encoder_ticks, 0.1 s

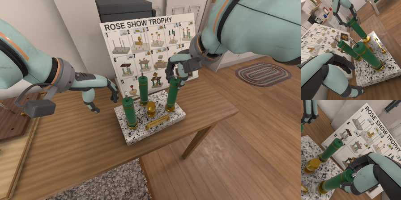R joints 117 65 -61 113 108 -95 79, 583 -75 159, 0 -1 -100, 89 45 0, 22, tips 14 21 104, 21 56 105, 6 55 105. L joints 113 83 -62 128 112 -75 56, 523 127 130, 0 -2 -100, -75 66 -1, 41, tips 12 -12 105, 20 -66 106, 5 -66 105. Torso joints 45. Base. Head 0 21. Camera 318 0 369, 68 0 -74, 0 -100 0
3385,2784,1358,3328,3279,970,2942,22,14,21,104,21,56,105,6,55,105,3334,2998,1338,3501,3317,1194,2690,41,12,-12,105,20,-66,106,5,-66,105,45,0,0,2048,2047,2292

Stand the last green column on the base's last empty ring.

3364,2783,1355,3342,3253,984,2946,7,15,37,100,19,47,103,5,49,103,3334,2998,1338,3501,3317,1194,2690,41,13,-12,105,20,-66,106,5,-66,105,45,0,0,2048,2048,2292
